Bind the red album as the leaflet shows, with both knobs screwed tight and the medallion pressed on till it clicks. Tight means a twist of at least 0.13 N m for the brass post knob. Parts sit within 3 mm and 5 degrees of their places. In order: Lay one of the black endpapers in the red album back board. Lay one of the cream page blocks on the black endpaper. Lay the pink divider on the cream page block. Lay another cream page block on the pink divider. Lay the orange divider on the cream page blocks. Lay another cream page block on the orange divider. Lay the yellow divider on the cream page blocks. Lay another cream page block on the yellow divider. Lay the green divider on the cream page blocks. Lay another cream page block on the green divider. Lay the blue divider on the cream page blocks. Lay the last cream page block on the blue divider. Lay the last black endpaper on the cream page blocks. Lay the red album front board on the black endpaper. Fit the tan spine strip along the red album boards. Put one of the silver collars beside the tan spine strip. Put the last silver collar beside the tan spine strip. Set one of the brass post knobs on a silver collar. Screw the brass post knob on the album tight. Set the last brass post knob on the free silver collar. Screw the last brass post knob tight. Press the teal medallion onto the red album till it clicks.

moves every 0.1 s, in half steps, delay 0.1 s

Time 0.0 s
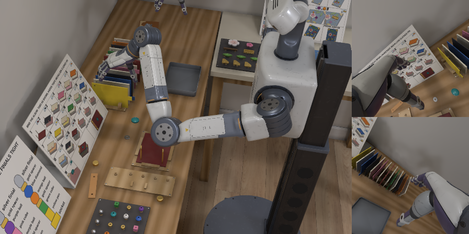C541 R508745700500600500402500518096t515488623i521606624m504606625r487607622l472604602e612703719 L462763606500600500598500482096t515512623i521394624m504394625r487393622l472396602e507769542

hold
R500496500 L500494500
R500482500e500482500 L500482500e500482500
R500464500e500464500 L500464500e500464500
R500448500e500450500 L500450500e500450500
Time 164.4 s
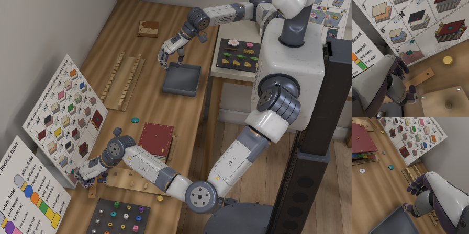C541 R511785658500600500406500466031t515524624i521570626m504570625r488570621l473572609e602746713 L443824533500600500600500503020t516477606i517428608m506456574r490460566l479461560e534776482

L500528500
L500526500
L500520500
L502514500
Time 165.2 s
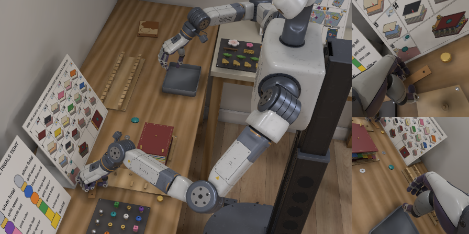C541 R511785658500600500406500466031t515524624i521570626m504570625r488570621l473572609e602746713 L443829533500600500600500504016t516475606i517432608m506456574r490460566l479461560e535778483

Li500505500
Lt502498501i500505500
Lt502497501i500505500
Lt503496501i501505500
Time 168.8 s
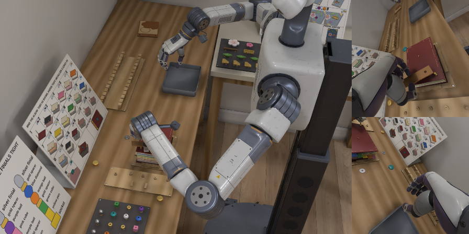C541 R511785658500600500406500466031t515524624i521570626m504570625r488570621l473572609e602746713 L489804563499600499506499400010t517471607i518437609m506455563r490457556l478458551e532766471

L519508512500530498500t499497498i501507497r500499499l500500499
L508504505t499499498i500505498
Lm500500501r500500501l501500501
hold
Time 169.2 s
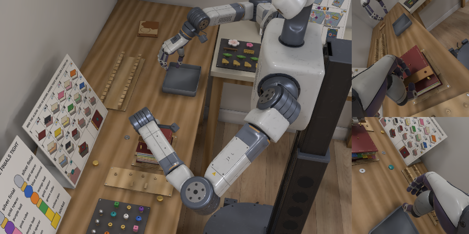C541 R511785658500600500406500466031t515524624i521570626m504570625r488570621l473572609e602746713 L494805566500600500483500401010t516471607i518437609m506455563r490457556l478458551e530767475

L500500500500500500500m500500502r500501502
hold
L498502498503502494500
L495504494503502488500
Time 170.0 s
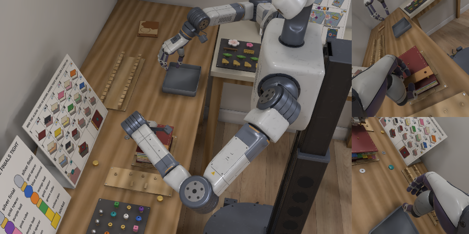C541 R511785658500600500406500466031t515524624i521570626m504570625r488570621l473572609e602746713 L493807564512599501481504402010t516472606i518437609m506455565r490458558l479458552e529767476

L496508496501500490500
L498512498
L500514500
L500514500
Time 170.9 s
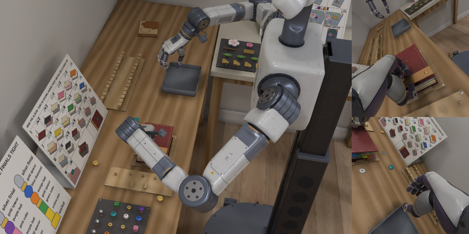C541 R511785658500600500406500466031t515524624i521570626m504570625r488570621l473572609e602746713 L493810564518598502481505402010t516472606i518437609m506455565r490458558l479458552e529768478

L500514500
L500516500t500499499i501504498
L500512500i500501500
Lt500501500i500499500
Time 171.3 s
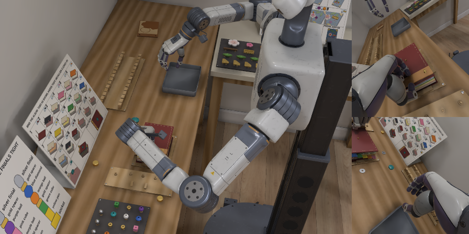C541 R511785658500600500406500466031t515524624i521570626m504570625r488570621l473572609e602746713 L493812564518598502481505402011t516472606i518437609m506455565r490458558l479458552e529769478

Lt499503500i499497500
L500502500
Lt500501500i500496500m500500501r500501501l500501501
Lt500504500i499493499m500501503r500501503
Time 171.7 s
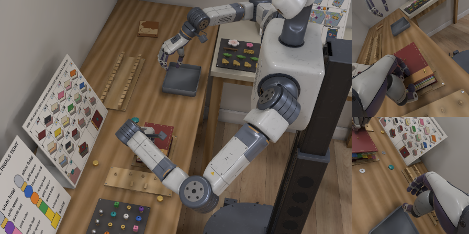C541 R511785658500600500406500466031t515524624i521570626m504570625r488570621l473572609e602746713 L493813564518598502481505402014t516474606i517434609m506455565r490458558l479458552e529769478

L500492500t501504500i500495499m500501505r500501505l500501502
L498482502t501503501m500500506l501502503
L489462513500500502500m500500505r500501505l501502503
L475448530499500506500i500501500m500500504r500501503l501502503
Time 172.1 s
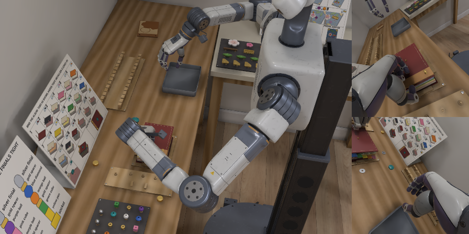C541 R511785658500600500406500466031t515524624i521570626m504570625r488570621l473572609e602746713 L493811564518598502481505402020t516478606i517429608m506456571r490459563l479461555e529769478

L451454560499500512500t500499500r500500502l500500502
L428472586499498516500r500500501l500500502
L415492605498498518500r500500501
L415504605496498518500l500500501
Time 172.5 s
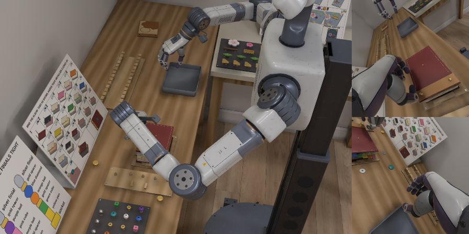C541 R511785658500600500406500466031t515524624i521570626m504570625r488570621l473572609e602746713 L482803576510599502482503402019t517477607i517430608m506456574r490460565l479462558e521767487

L430528586497498514500l500499501
L453552560499498512500
L471578536
L482586521
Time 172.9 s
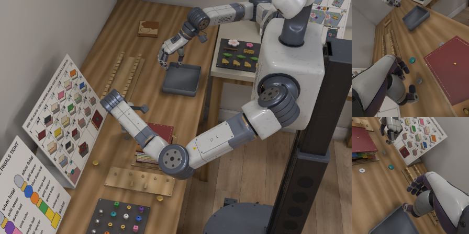C541 R511785658500600500406500466031t515524624i521570626m504570625r488570621l473572609e602746713 L469810592502600500483500402018t517476607i517430608m506456574r490460566l479461559e514766506

L489576509500500502500
L494554505e505510514
L498526504
L500510502500500502500
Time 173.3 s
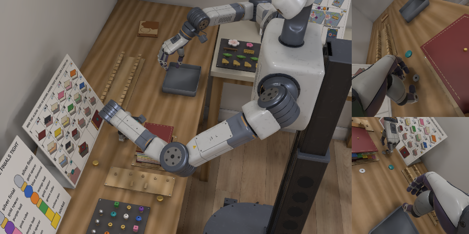C541 R511785658500600500406500466031t515524624i521570626m504570625r488570621l473572609e602746713 L467823594501600500482500402018t516477607i517430608m506456574r490460566l479461559e515769512

hold
hold
L506508504
L509514511500500502500
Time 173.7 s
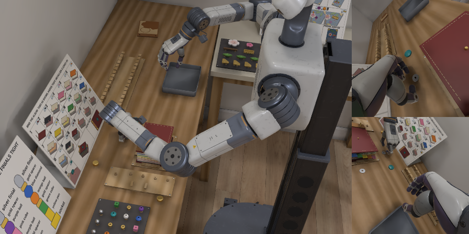C541 R511785658500600500406500466031t515524624i521570626m504570625r488570621l473572609e602746713 L467823594500600500482500402018t516477607i517430608m506456574r490460566l479461559e515769513

L511522511
L505526506
L502526502
L500520502
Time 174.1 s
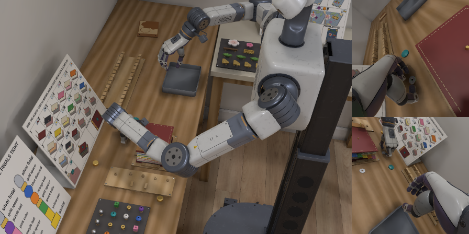C541 R511785658500600500406500466031t515524624i521570626m504570625r488570621l473572609e602746713 L469828596500600500482499402018t516477607i517430608m506456574r490460566l479461559e516771514

L500510500
hold
hold
Lt501495500i500505500
hold
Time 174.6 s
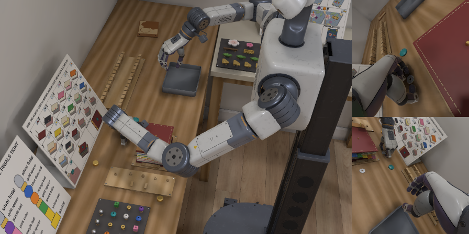C541 R511785658500600500406500466031t515524624i521570626m504570625r488570621l473572609e602746713 L469829596500600500482500402018t517476607i517430608m506456574r490460566l479461559e517772514

Li501505500
Li500505500
Lt500499500i500505500
Lt500498500i500505500
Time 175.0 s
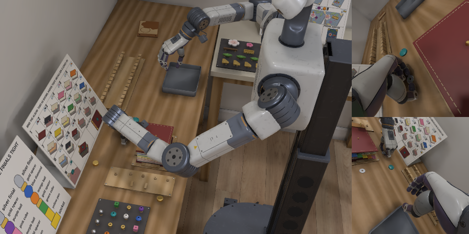C541 R511785658500600500406500466031t515524624i521570626m504570625r488570621l473572609e602746713 L469830596500600500482500402011t517472607i518435608m506456574r490460566l479461559e517772514

Lt500497500i501505500
Li500501500
L500502500t500498498i500503498
Lt500497498i500504498m500500498r500500498l500500498
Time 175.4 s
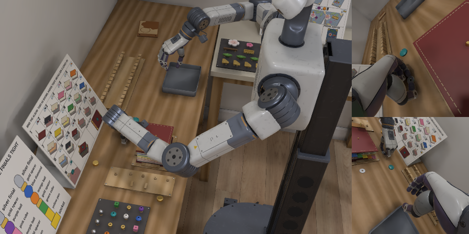C541 R511785658500600500406500466031t515524624i521570626m504570625r488570621l473572609e602746713 L469829596500600500482500402008t517470607i518439609m506456574r490460566l479461559e517772514

Lt500496498i501506497m500500497r500500497
Lm500500497l501500497
Lt500495498i501507497m500500497r500500497
Lm500500497r500500497l501499498
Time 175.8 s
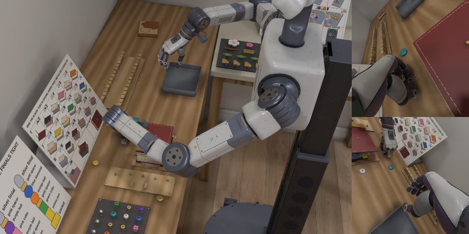C541 R511785658500600500406500466031t515524624i521570626m504570625r488570621l473572609e602746713 L469829596499600500482500402007t518470607i518438608m506456571r490460563l479461557e517772514

L500498500t500494497i501508496m500500497l500500498
L500490500i502509496m500500497r500500497l500500498
L500470498
L503444494t500493496m500500497r500499497l500499498
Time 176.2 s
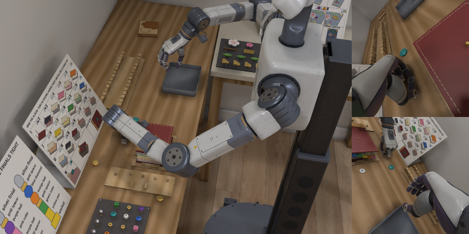C541 R511785658500600500406500466031t515524624i521570626m504570625r488570621l473572609e602746713 L469829596500600500482499402007t518469607i518438608m506456567r490460560l479460554e517772514

L505408488
L510386477
L521400448i501510495m500499498r499499498l500499498
L533432417e512480405
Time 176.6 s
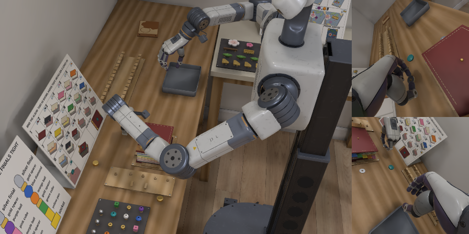C541 R511785658500600500406500466031t515524624i521570626m504570625r488570621l473572609e602746713 L470813594499600500482500402007t518469607i518438609m506456565r490459558l479459552e515768508

L546470389
L549492378r500498499
L541508399
L528512432
